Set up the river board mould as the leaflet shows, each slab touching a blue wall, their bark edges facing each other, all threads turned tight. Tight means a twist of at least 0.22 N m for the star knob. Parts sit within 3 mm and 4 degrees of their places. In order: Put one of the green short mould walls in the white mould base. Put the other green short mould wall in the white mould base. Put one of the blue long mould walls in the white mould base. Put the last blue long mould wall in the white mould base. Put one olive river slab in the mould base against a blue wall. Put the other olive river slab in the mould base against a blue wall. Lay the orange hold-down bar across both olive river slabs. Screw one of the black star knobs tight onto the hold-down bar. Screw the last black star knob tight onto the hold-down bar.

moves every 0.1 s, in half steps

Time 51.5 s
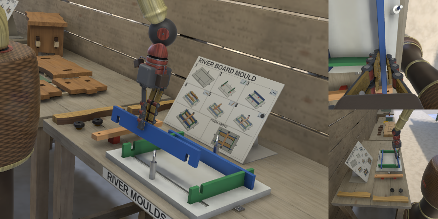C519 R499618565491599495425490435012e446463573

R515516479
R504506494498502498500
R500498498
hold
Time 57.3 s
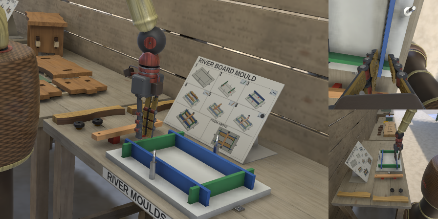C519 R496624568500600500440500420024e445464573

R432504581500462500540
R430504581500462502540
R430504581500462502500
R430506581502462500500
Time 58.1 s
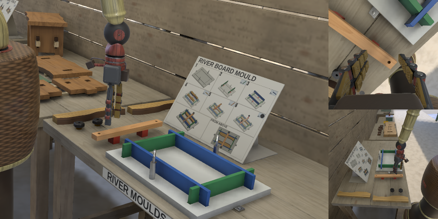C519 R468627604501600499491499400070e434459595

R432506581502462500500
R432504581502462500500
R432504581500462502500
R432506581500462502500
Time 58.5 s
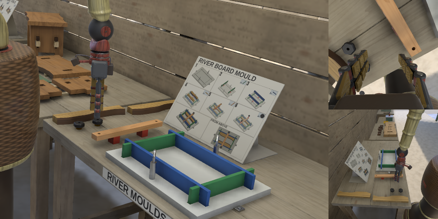C519 R454629621501600499519499402070e428459609

R434506583502462502500
R434506581502464502500
R434506581502464502500
R435506577502464500500
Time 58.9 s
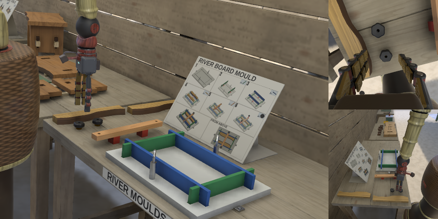C519 R440630639501600499545498411070e419461622

R441504572502466500500
R456502555502474502500
R472502534502484502500
R489500515
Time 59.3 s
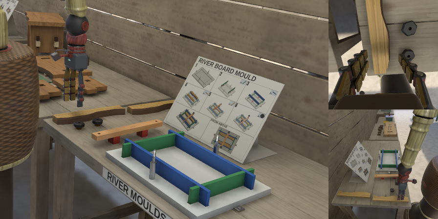C519 R430632651501600499562498421070e412462631

R496498504502498502500
hold
hold
hold
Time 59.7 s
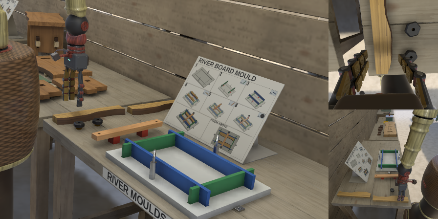C519 R430632652501600499563499422070e412462631

hold
R502498496
hold
hold
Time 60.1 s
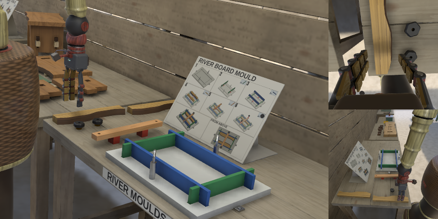C519 R430632652500600500563499422070e412462631

R502496496
hold
hold
R506504504
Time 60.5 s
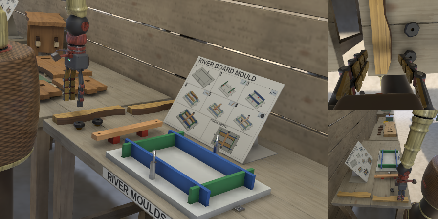C519 R430632652501600500563499422070e413462631

R515512511
R525522518
R530532522
R527538520
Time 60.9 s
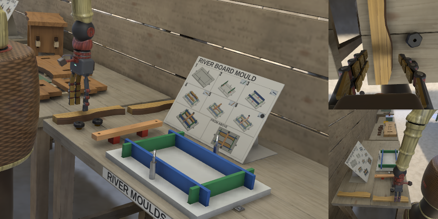C519 R436638656500600499563499422070e416467634

R519538513502500500500
R510534505
R504530500502500500485
R500522498
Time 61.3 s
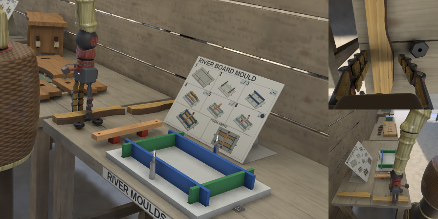C519 R438646658500600500563500422070e420475638

R500514498
R500506498
hold
hold
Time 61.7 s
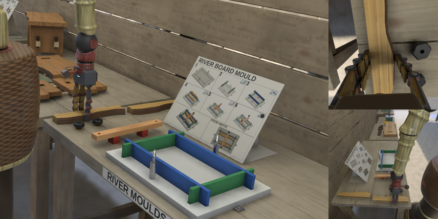C519 R438648658500600500563500422055e421477639

R500496496500500500486
hold
hold
hold
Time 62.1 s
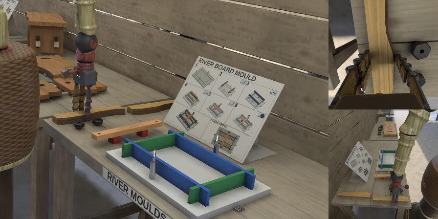C519 R438647658500600500563500422053e421477639

hold
hold
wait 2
R500484498
R500468498
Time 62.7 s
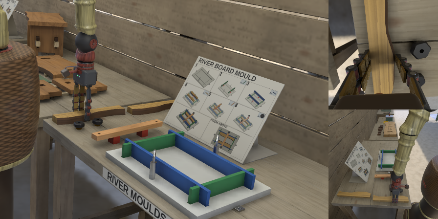C519 R438647658500600500563500422053e421476639

R502444498
R506426494500502500500
R515414485500508500500e481438457
R528418474500514500500e488446449
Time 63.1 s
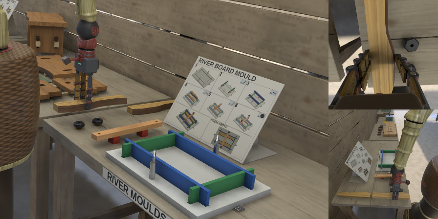C519 R439633657500600500561500421053e417465632

R545438459500524500500
R560460448500530500500
R570478441500534500500
R572490439500536498500
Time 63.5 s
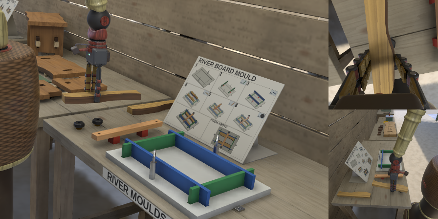C519 R451624647499600501543501410053e420458621

R570496437498536498500
R570496435498536498500
R572496435500538498500
R572498437500538498500
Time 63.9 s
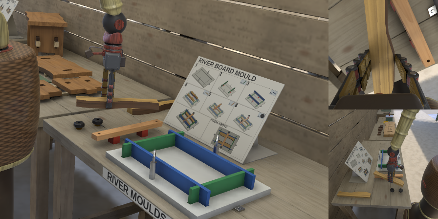C519 R465624633499600500518501402053e429459612

R572498437500536498500
R572498437498536498500
R572498437498536498500
R572498437498536498500
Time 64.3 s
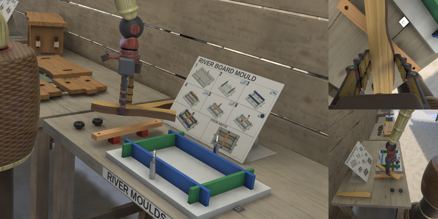C519 R481624620499600500491500400053e437462603

R572498437500538498500
R570498437500538498500
R570498439498536496500
R570498439498536498500
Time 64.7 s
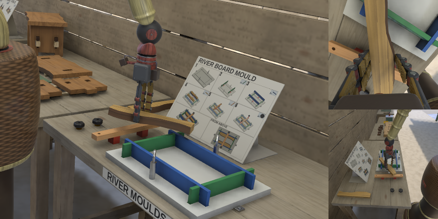C519 R496624606499600501464500407053e444465595

R570498439498536498500
R570496439500536498500
R568496439498536498500
R570496439498536496500
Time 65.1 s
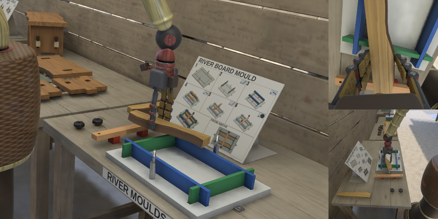C519 R511625593499600501440500420053e451470587

R564498441498534498500
R556500448500530498500
R541502463500522498500
R525502478498514496500
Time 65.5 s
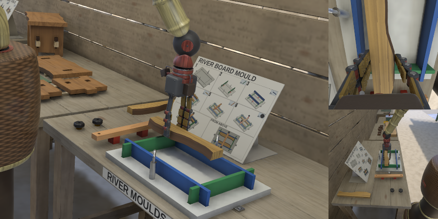C519 R523626582499600501424500435053e457475580

R509498491
R500496498498502498500
hold
hold
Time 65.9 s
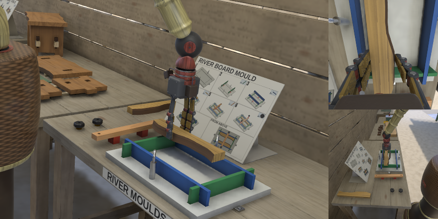C519 R525626580500600500422500437053e458476580

R498494500
hold
R496492502
hold
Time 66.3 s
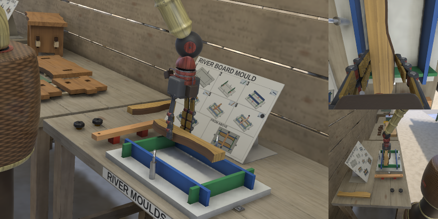C519 R525626581500600500422500437053e458476580

hold
R496494500
hold
hold
R505498490
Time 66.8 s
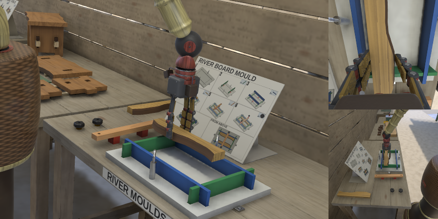C519 R525626581500600500422500437053e458476580

R515500479
R524502468
R530502464
R526508466
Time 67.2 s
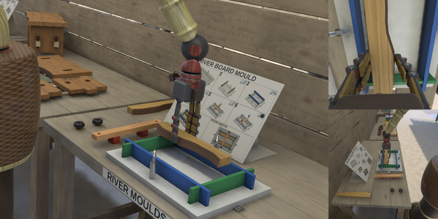C519 R530627575499600500422500437053e460479576

R520512474
R509514485
R502514494
R498516500
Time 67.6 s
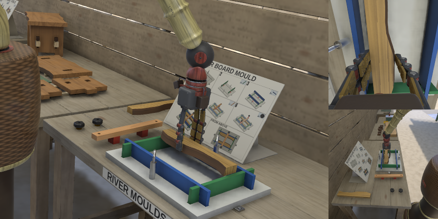C519 R533631571499600500422500437053e463484574

R496518500500500498500
R496524500
R498528500
R498528500
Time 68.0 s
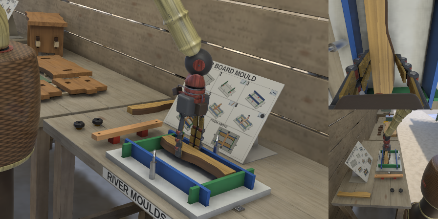C519 R533637571500600500422500437053e465488574

R496524500
R498514500
R496508500
R496502500
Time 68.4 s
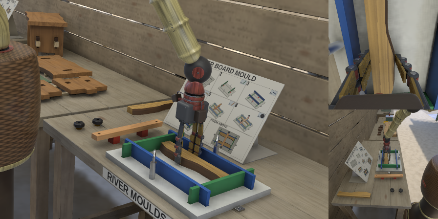C519 R533642571500600500422500437053e466492574

hold
hold
R498496500
hold
hold
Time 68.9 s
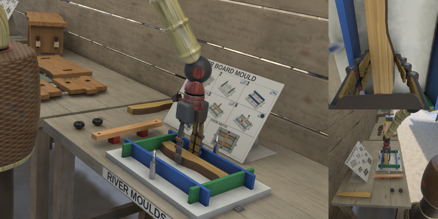C519 R533642571500600500422500437053e466492574

hold
R496494500
hold
hold
hold
hold
R498496500500500500510
R498496500500500500507
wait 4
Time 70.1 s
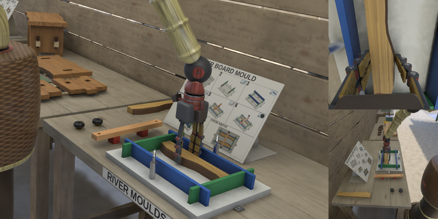C519 R533642571500600500422500437055e466492574

hold
hold
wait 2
R496486500
R496476500
